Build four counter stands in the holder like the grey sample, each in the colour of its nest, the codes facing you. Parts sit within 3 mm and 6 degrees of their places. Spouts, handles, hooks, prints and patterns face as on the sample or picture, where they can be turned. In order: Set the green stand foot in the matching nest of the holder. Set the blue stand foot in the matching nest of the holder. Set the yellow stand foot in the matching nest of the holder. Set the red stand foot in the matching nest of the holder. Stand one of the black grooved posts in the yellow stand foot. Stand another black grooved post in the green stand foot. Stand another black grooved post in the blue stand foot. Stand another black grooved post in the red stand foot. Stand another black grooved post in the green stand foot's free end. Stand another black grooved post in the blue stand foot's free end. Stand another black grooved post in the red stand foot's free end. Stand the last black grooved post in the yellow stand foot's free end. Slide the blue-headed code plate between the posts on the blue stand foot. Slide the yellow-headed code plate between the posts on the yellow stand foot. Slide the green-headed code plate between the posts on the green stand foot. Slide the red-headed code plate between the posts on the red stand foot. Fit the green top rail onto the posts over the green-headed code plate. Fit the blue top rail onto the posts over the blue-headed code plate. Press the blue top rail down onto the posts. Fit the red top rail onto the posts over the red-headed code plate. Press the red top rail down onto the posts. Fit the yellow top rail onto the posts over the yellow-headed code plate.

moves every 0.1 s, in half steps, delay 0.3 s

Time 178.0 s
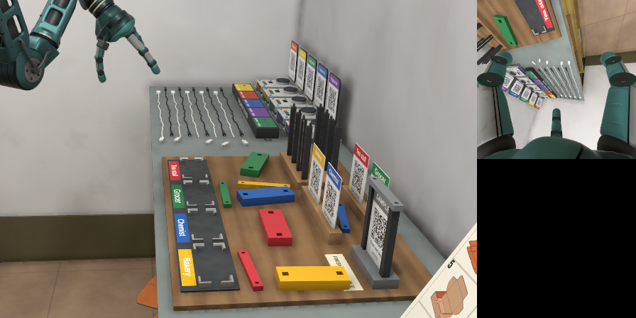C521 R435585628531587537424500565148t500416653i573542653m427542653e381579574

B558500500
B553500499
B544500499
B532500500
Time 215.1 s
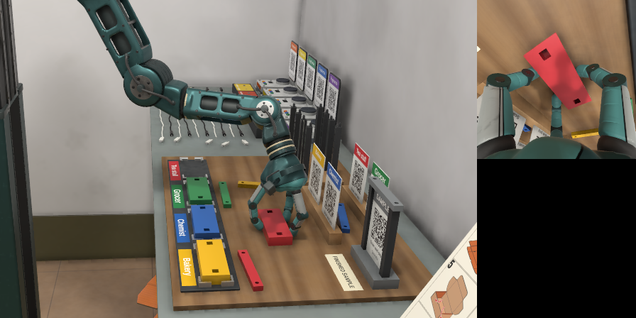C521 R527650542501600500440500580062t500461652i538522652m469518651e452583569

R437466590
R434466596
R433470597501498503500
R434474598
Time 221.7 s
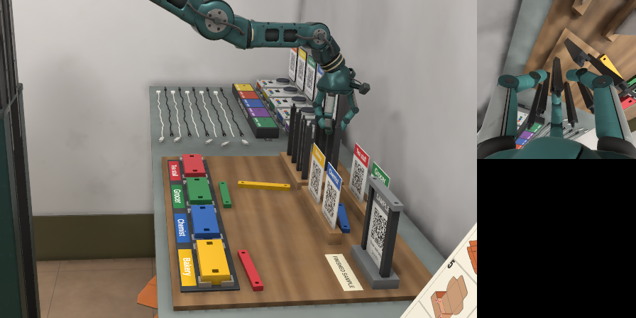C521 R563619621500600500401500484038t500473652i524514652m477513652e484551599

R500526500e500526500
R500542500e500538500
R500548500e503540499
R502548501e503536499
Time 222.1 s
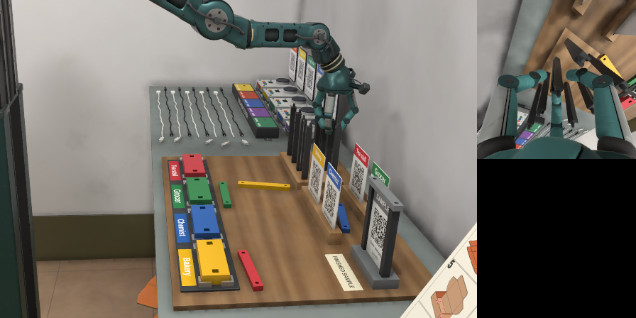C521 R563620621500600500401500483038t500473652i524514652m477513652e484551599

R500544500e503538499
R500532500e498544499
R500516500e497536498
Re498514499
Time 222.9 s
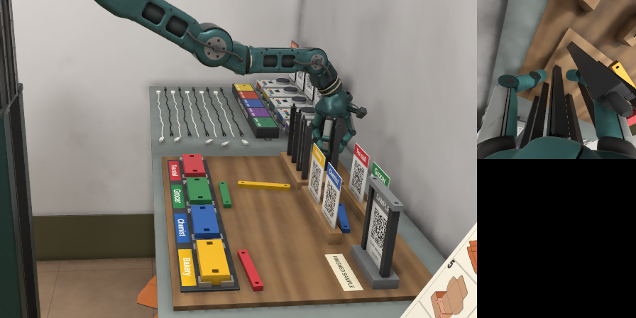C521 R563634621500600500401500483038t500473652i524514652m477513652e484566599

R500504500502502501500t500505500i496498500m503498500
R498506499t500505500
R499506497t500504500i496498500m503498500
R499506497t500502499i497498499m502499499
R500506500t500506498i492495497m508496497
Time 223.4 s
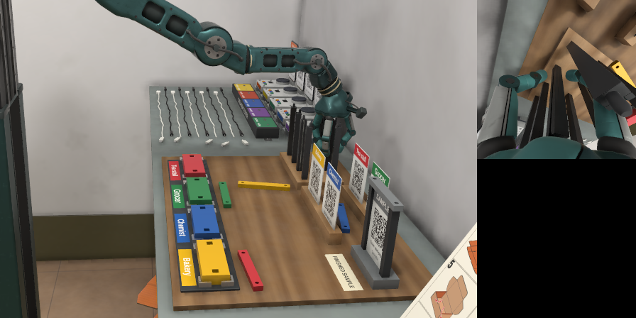C521 R563635621500600500401500484035t500475652i522513652m478513652e484566599

R500508500t500500501i500500501m499500500
R500508500t500503499i496498499m504498499
R500510500t500498501i503502502m498501502
R500500500
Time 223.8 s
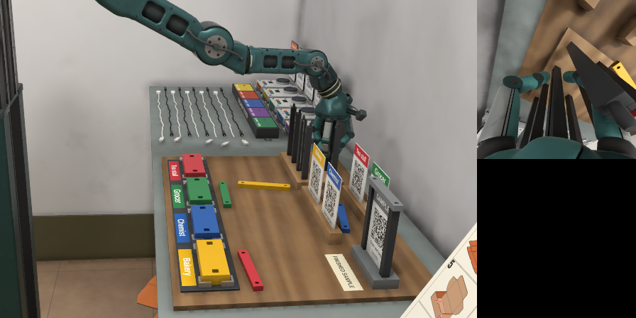C521 R563636621500600500401500484025t500480652i517510651m482511651e484565599

Rt500498501
hold
hold
hold
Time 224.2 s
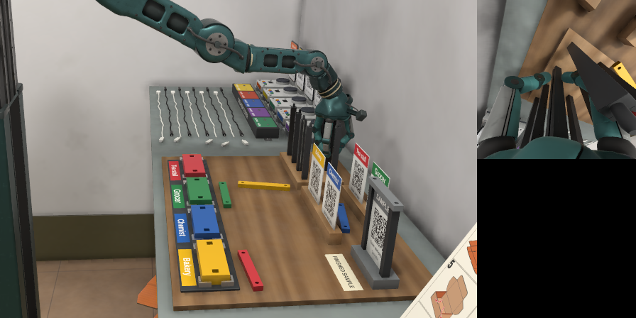C521 R564636621500600500401500484024t500480652i517510652m482510652e485564599

hold
R498504499t500501500i498499500m501500500
R498506499t500504498i494496497m505497498
Rt500502500i497499500m502499500
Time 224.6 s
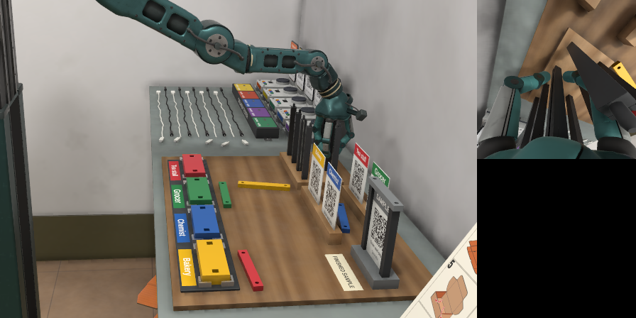C521 R563636621500600500401500484025t500479652i518511653m482510652e484565599

Rt500504500i496498500m504498500
Ri502501501
Rt500504500m503498500
Rt500504500m499500500
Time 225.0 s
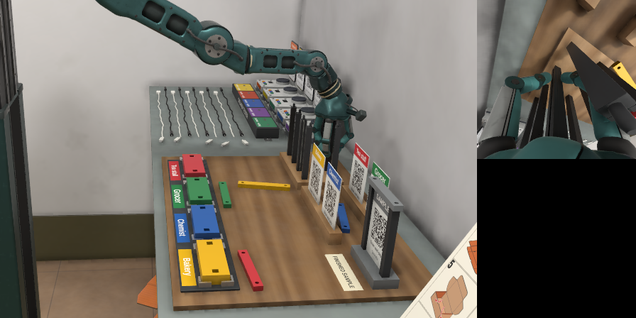C521 R563636621500600500401500484019t500482651i515509652m484509652e484565599

Rt500504498i491495496m507496496
Rt500510495i483490492m515492492
R500502500t500514492i479488488m520488488
R500490500
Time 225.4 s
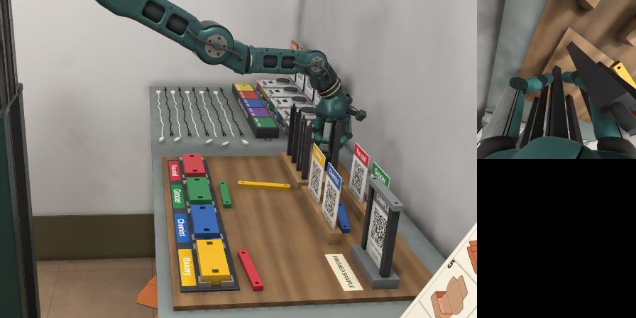C521 R563636621500600501401500484017t500486652i516509652m485509652e484565599

R500476500501500498500t500512493
R500464500501500494500t500507496i487493493m513492493
R498458499503502490500
R497450501504502489500
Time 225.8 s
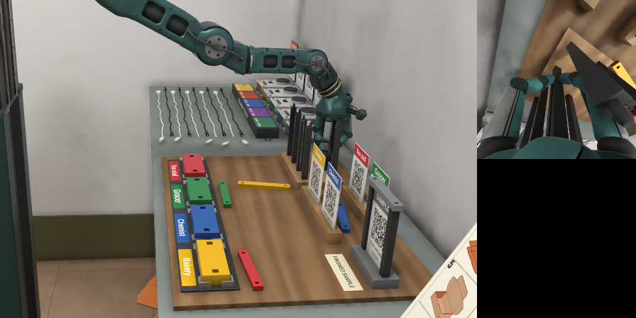C521 R563635621500600501401500484012t500487651i513507652m487508652e484566599

R498436499503504490500
R500410500499510502500
R500390496496516516500t500508496i486492492m514491492
R492386482496524514500t500510495i484491490m516490490
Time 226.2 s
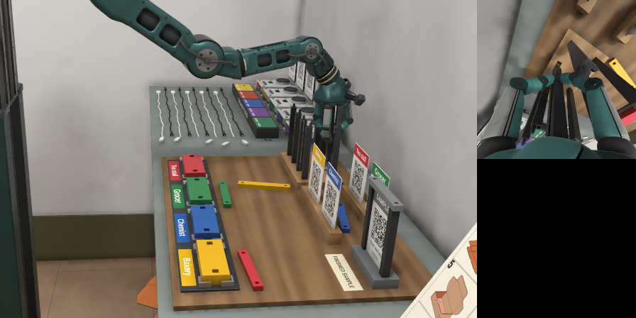C521 R563625621507600503401508486013t500487651i513508652m487508652e479573597

R480398463498530508500t500511494i482490489m518489489
R465424436500536504500t500510495i484491490m516490490
R455450414499542502500t500511494i482490489m518489489
R445484399499546502500i481490488m518489488
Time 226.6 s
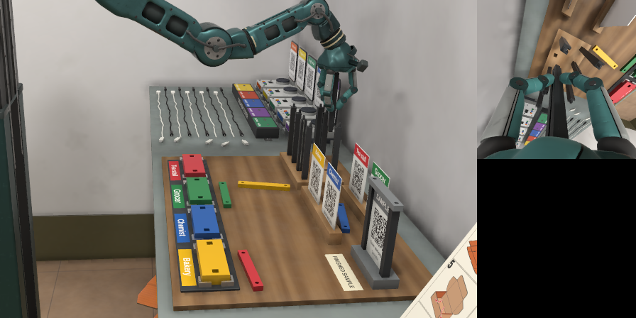C521 R562602618501600501400501500012t500487651i513508652m487508652e483566599

R440504392499550502500i481490488m518489488
R439514389499552502500i481490488m518489488
R439516389499554502500i481490488m518489488
R438518391499554502500
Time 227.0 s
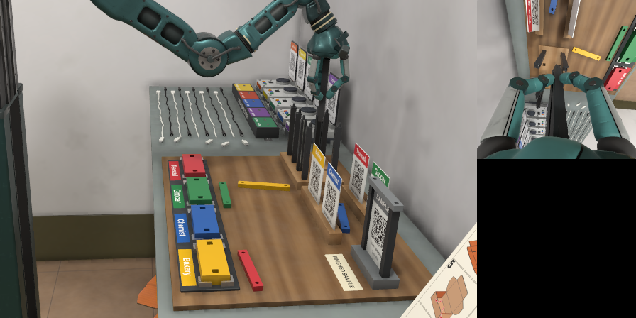C521 R551593600501600501405500531012t500487651i513507652m487508652e482571594

R435520391499552502500
R434526393498552503500
R433532395498552503500
R432538398499552502500
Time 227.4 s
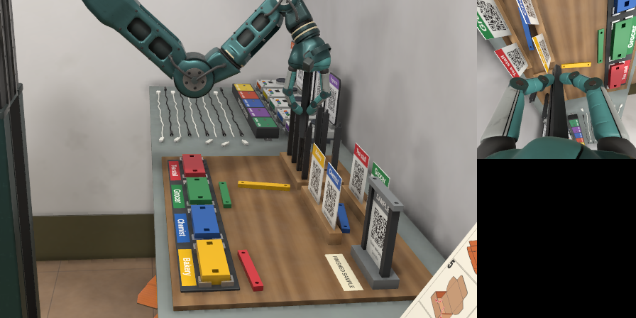C521 R538596576501600501425500566012t500487651i513507652m487508652e475581584

R429542404499550502500
R427546407497544501500i480490488m518489488
R427548410497538501500
R426550412499530502500t500506497i486493493m512492493
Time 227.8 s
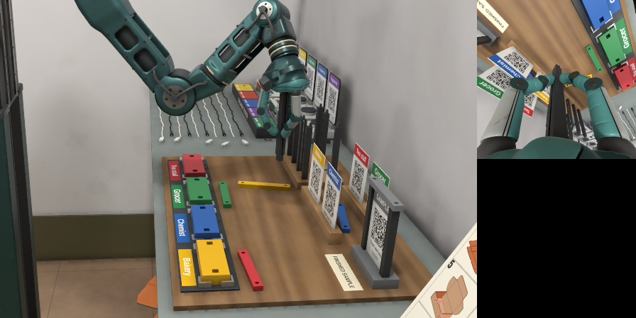C521 R523603554501600501456499590012t500487651i513507652m487508652e467589574

R428550413499522502500t499508496i484492491m514491492
R427550414499514502500t499507497i486493492m512492493
R429548418499508502500i485493492m512491493
R440542428t499508496i484493491m513491492
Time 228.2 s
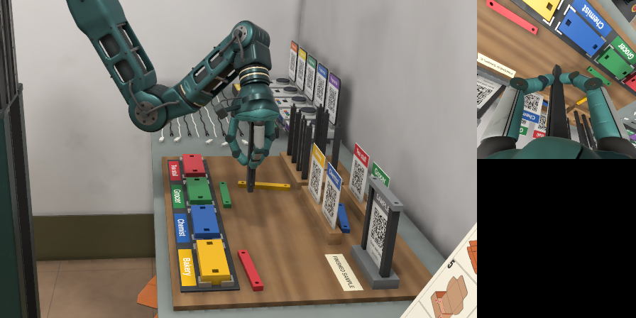C521 R507614534501600501481499598012t500487651i513508652m487508652e455596566

R452538443t499509495i482492490m515490491
R468534463t499511494i481491488m517489489
R485528482t499507497i485493492m512491493
R496516495i485494492m512491493
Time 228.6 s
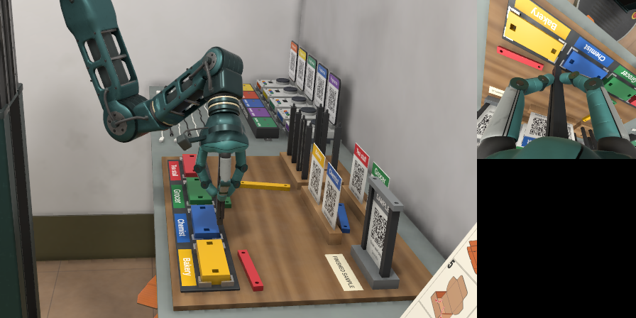C521 R492624517500600501486499599012t500487651i513508652m487508652e443601562

R498506499t499506496i485494492m512491492
R500500500498500499500t499507496i485494492m512491492
Rt499507496i485494492m512491492
Rt499507497i485494492m512491493
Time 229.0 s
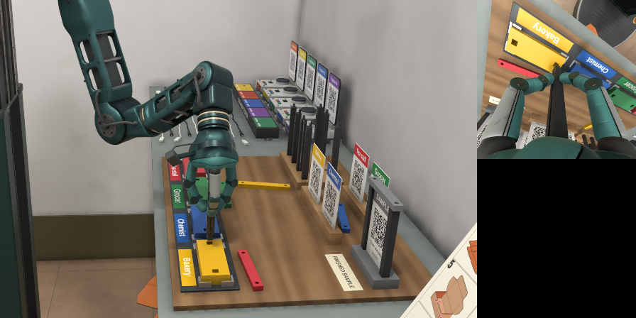C521 R489629514500600501486499599012t500487652i513508652m487508652e438603562

Rt499507497i485494492m512491493
R500500500t499507497i485494492m512491493
R500502500t499507496i485494492m512491492
R500506500t499507496i485494492m512491492
R500506500t499507496i485494492m513491492
R500506500t499507497i485494492m512491493
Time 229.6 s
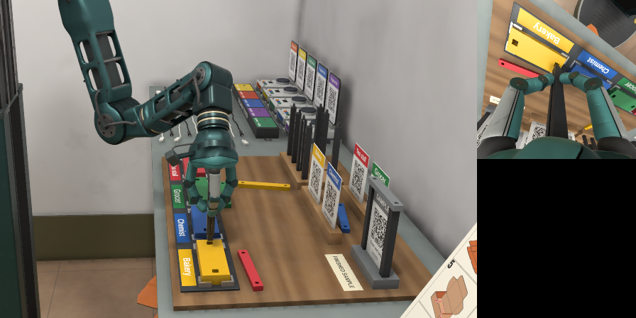C521 R489629514500600500486500599013t500487651i513508652m487508652e438603562

R500506500t499507497i485494492m512491493
R500506500t499507497i485494492m513491493
R500506500t499507496i485494492m513490492
R500508500t499507496i485494492m513490492
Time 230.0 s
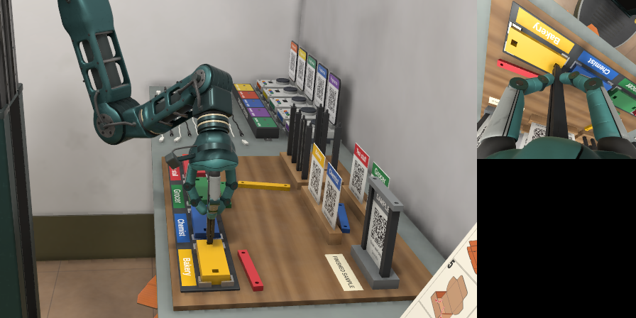C521 R489630514500600500486500599013t500487651i513508652m487508652e437603562

Rt499507496i485494492m513490492
R500506500t499507496i484494491m514490491
R500506500t499509495i482492489m515489490
Rt499510495i480491488m517488489
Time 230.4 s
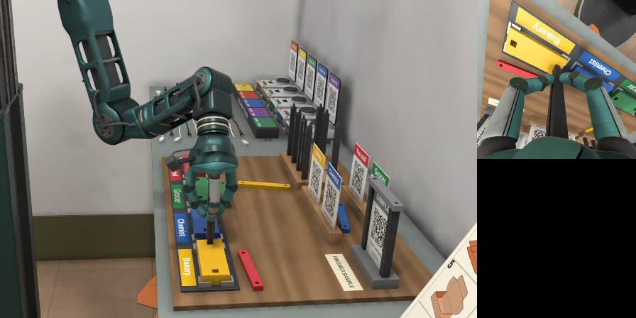C521 R489631514500600500486500599012t500487651i513508652m487508652e437603563

Rt499511494i479491487m517487488
Rt499511494i479491487m517487488
R499506502t499511494i479491487m517487488
R499512502t499510494i479491487m517487488
R500518500t499510494i479491487m517487488
R500522500t499510494i479491487m517487488
R499526502t499510495i479491487m517487488
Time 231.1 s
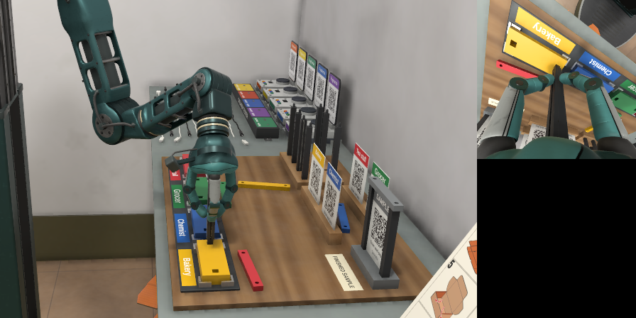C521 R489632514501600500486500599012t500487651i513507651m487508651e437603563

R499530502501500503500t499510495i479491487m517487488
R500532500502500504500t499510495i479491487m518487488
R500534500t499510495i480491488m517487489
R499536502502500504500t500511494
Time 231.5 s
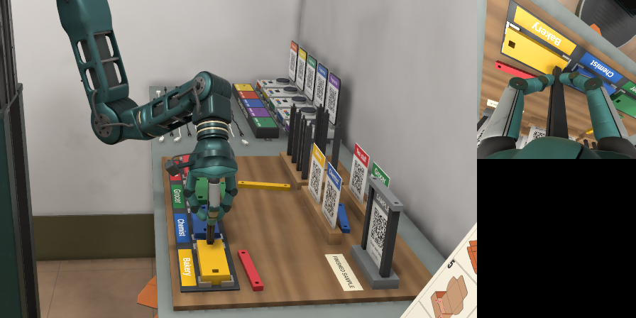C521 R489634514501600499486501599012t500488650i513507651m487507651e436603563

R499536502
hold
hold
R499526502t500506497i490494495m510494495
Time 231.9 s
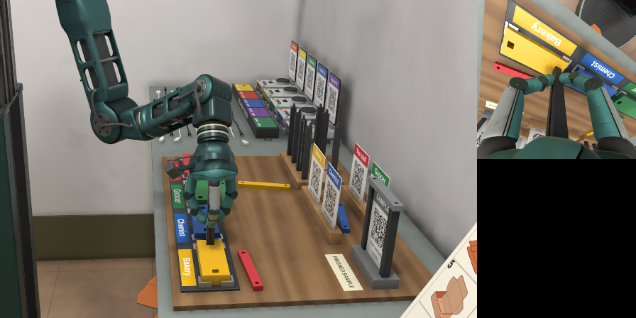C521 R489635513500600499486501599011t500488650i513507651m487507651e436603563

R499516502502500501500t500499500i499500500m501500500
R499508502i501500500m499500500
R499502502499500502500t500499500i501501500m499501500
R500502500t500498500i501501500m499501500
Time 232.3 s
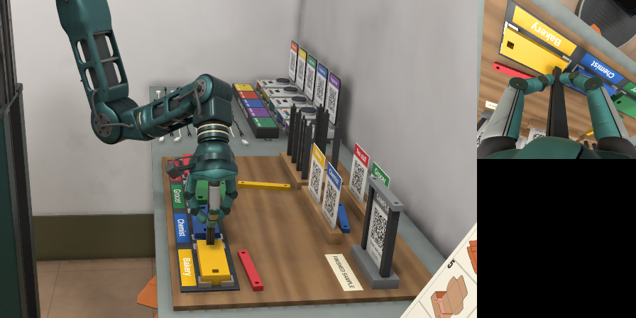C521 R489635513500600500486500599012t500487651i513508651m487508651e436603563

Rt500498500i502501500m498501500
R499502502t500490501i508505500m492505500
R499500502t500484501i513507500m487508500
R500500500t500484501i513507500m487507500
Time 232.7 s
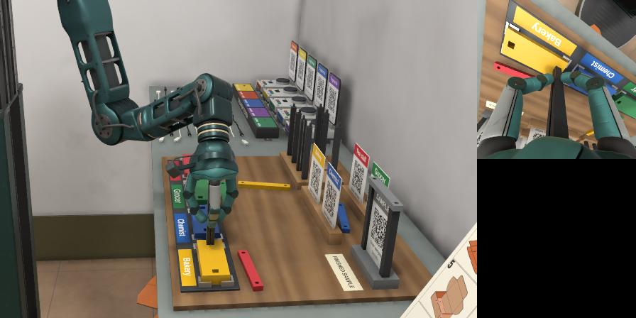C521 R489635513500600499486501599017t500485651i515509652m485509652e436604563

R502496501t500489501
R511484509
R524474523
R545468546500498500500
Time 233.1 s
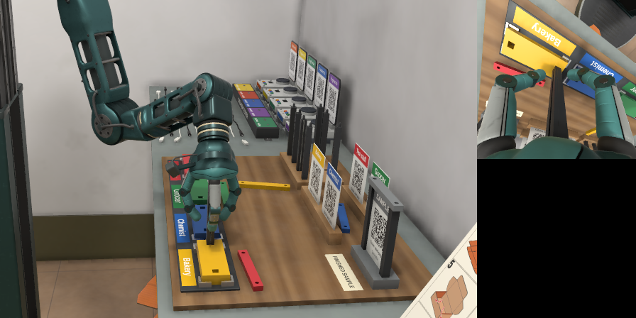C521 R489634513500600499486501599046t500469652i527516652m473516652e436604563

R564468569500496500500
R566470591500492500500
R556470604500488500500
R543470610501486498500
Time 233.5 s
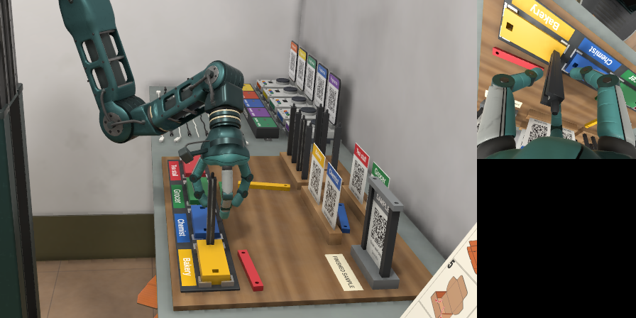C521 R496628521500600499485501599052t500466653i530517652m470517652e440602563

R536472613503484499500
R534474614502480501500
R534474614502476501500
R531476615502474501500
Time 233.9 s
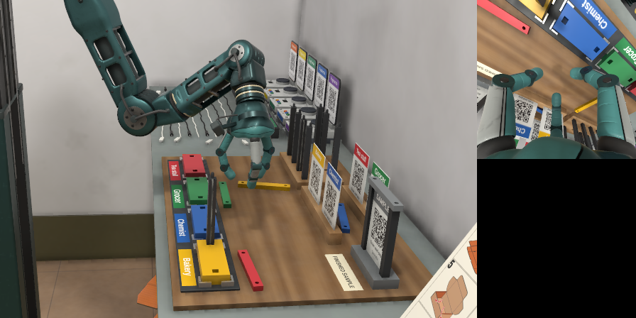C521 R508622543500600499476501597052t500466653i530517652m470517652e448600570

R531476615502474501500
R531474615502474501500
R534474614503474499500
R532474613503474499500
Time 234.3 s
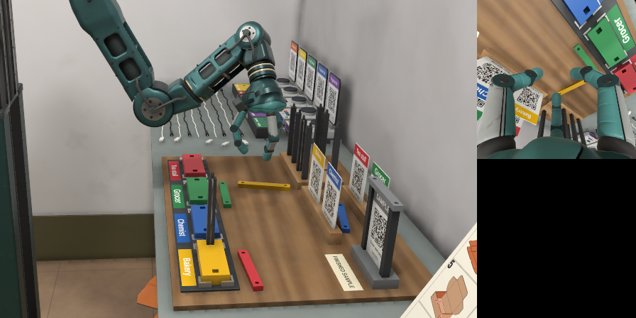C521 R515616569500600499459501591052t500466653i530517652m470517652e454598579

R532474613501474498500
R531474615501474498500
R531474615502474501500
R531474615502474501500
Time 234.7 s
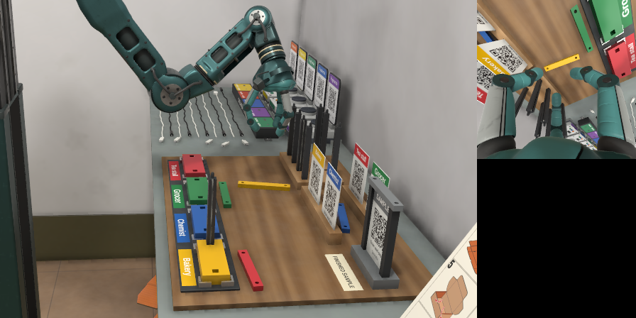C521 R522611594500600499442500581052t500466653i530517652m470517652e460592591

R533476616501474498500
R534482614501476498500
R535490612503478499500
R534514598503482499500
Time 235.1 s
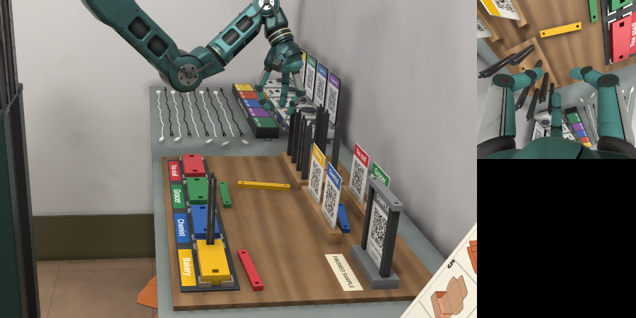C521 R529605619499600499427500568052t500466653i530517652m470517652e467584604

R533542579501486498500
R529574549501488498500
R525598524503490499500
R517604507503492499500
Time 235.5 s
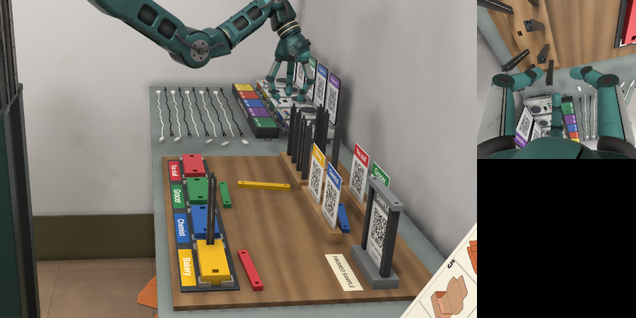C521 R537606642499600499417500556052t500466653i530517652m470517652e471572616

R508594498
R501572494
R497548494501500498500
R496524495
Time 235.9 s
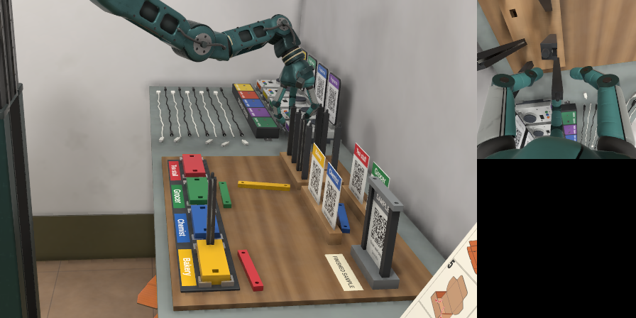C521 R541626647499600500413499550052t500466653i530517652m470517652e472568619

hold
R501500498
hold
Rt500503500i499499501m501499501
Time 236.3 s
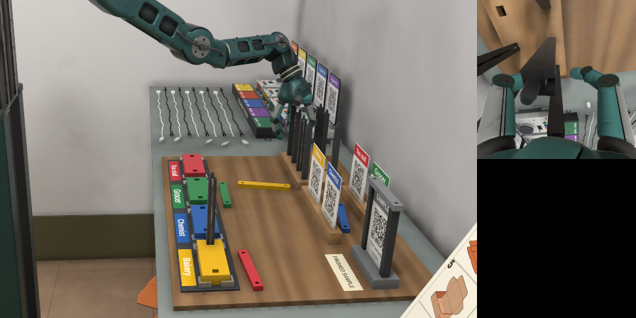C521 R541634647500600500413500550052t500466653i530517652m470517652e472570618

R501502498t500509500i494496501m506496501
R501506498498500499500t500512500i490494500m510494500
R501508498t500512500i489494500m511494500
R500508500t500506500i489494500m511494500
R500508500t500506500i489494500m511494500
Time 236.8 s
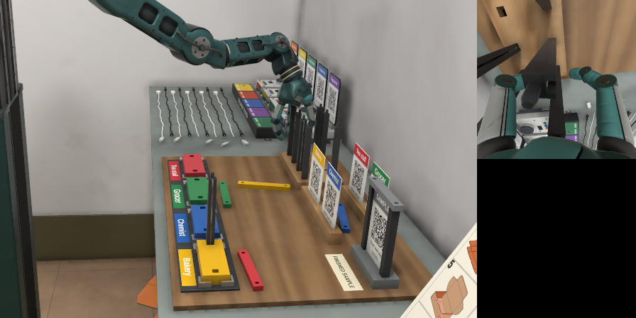C521 R541635646500600500413500550044t500471653i527516653m473516653e472570618

Rt500506500i495497500m505497500
Ri497498499m505497499
Rm502499499
Rt500505497i489494495m509495495
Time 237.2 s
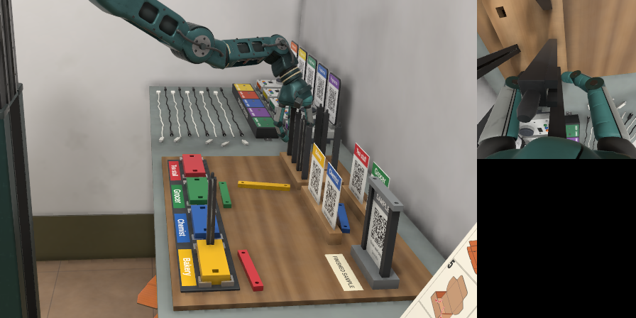C521 R541636646500600499413501550019t500481653i515509653m486508653e472569618

R500502500t500511494i482490490m516491491
R500490500t500515491i477487486m520488487
R500476500
R501462498t500510495i484491491m513493492
R499448497
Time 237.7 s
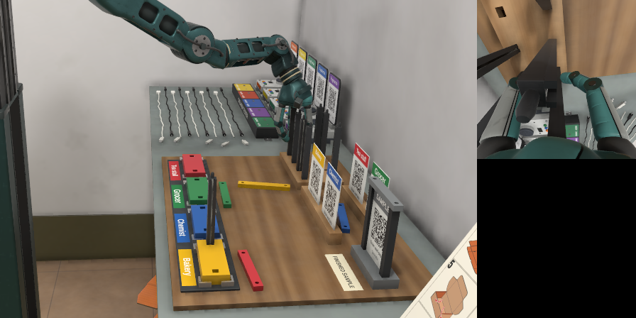C521 R541636646500600500413500550013t500485652i514508653m488507652e472569618

R497426494500498500500m513493493
R491408488
R480408475500496500500i483490490m514492492
R467420460500496500500t500512493i481489488m516491490
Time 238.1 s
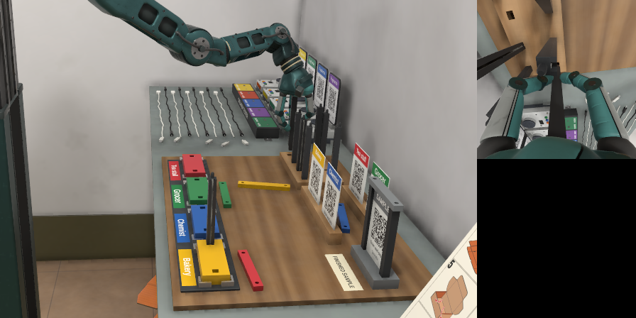C521 R541626646500600500413500550012t500485652i513508653m489506652e471571617

R456440445499496502500t500514493i480488487m518490489
R447458432499494502500t500515492i479487486m518490488
R439476421499494502500i479487486
R434488414499494502500i479487486
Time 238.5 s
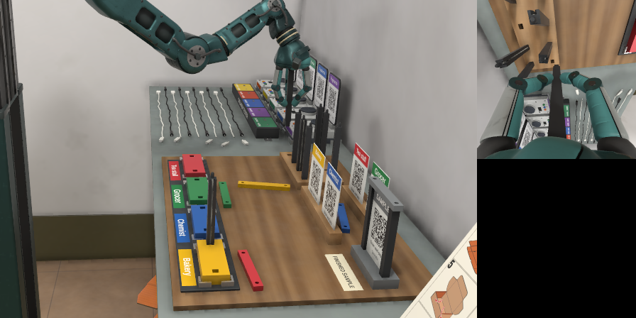C521 R536607640501600500412501547012t500485652i513508653m489506652e469575615

R431498412501492498500
R430506409501492494500
R429514406501494494500
R429522406500496496500
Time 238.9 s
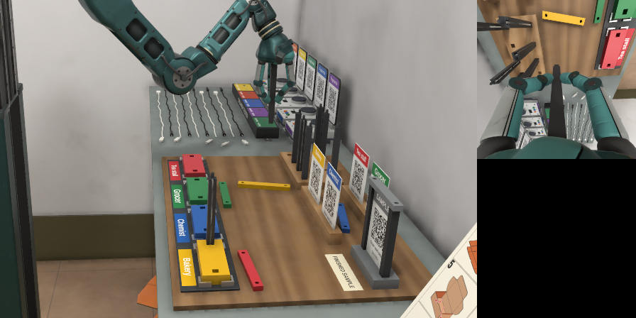C521 R522602622502600501410501543012t500485652i513508653m489506652e463586606

R434532407498496499500
R435540408497496505500
R437548409497498510500t500512494i482488489m515491491
R441552411497500510500t500510495i485490491m512493493
